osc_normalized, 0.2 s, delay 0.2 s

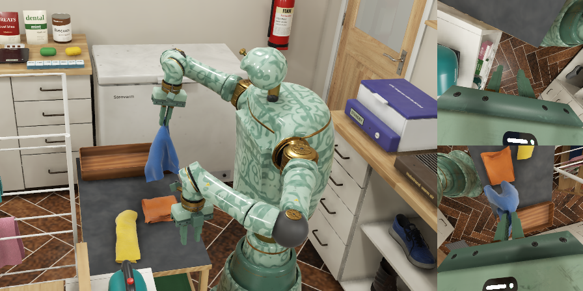R 395 -168 306, 16 -1 -99, 99 1 16, 8. L 402 296 169, 0 0 -100, -98 -17 0, 31. Base. Camera 712 1371 1132, -28 -82 -50, -96 28 8

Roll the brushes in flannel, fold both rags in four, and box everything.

[0.016, 0.198, 0.001, -0.003, -0.009, -0.002, 0.90, 0.000, 0.000, 0.000, 0.000, 0.000, 0.000, 0.44, 0.000, 0.000, 0.000]
